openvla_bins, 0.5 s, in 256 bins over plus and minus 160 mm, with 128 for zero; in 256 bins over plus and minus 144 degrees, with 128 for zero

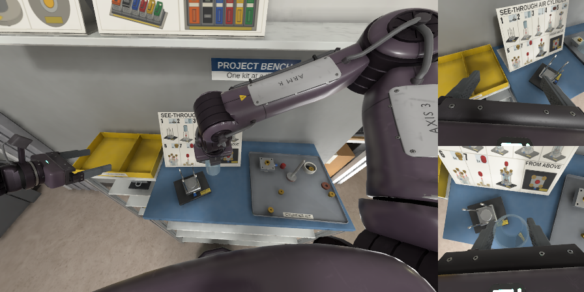R -25 43 541, -7 32 94, 98 -17 13, 56. L -404 46 478, 42 -16 89, 86 39 -33, 110. Base. Camera 703, 0 -65 -76

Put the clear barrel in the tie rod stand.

49 129 143 128 123 122 107 128 128 128 128 128 128 255 128 128 128
